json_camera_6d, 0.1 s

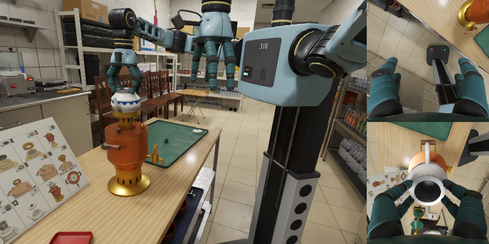R -205 -118 713, -5 95 31, 98 10 -15, 54, tips 19 -35 130, 19 35 131, -19 34 131, -19 -35 131. L 60 -95 454, -5 95 31, -24 -31 92, 112, tips 19 66 131, 19 -66 131, -19 -66 131, -19 66 131. Base. Camera 510, 5 -95 -31
{"right": {"position": [-0.205, -0.118, 0.713], "rotation": [0.174, -0.295, 0.940, 0.984, 0.099, -0.151], "gripper": 0.054, "thumb": [0.019, -0.035, 0.130], "index": [0.019, 0.035, 0.131], "middle": [-0.019, 0.034, 0.131], "ring": [-0.019, -0.035, 0.131]}, "left": {"position": [0.060, -0.095, 0.454], "rotation": [-0.970, 0.033, -0.242, -0.240, -0.311, 0.920], "gripper": 0.112, "thumb": [0.019, 0.066, 0.131], "index": [0.019, -0.066, 0.131], "middle": [-0.019, -0.066, 0.131], "ring": [-0.019, 0.066, 0.131]}, "base": [0.000, 0.000, 0.000]}

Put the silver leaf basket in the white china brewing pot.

{"right": {"position": [-0.205, -0.117, 0.714], "rotation": [0.173, -0.294, 0.940, 0.984, 0.098, -0.150], "gripper": 0.060, "thumb": [0.019, -0.039, 0.130], "index": [0.019, 0.039, 0.131], "middle": [-0.019, 0.038, 0.131], "ring": [-0.019, -0.039, 0.131]}, "left": {"position": [0.059, -0.095, 0.454], "rotation": [-0.970, 0.032, -0.242, -0.240, -0.310, 0.920], "gripper": 0.112, "thumb": [0.019, 0.066, 0.131], "index": [0.019, -0.066, 0.131], "middle": [-0.019, -0.066, 0.131], "ring": [-0.019, 0.066, 0.131]}, "base": [0.000, 0.000, 0.000]}
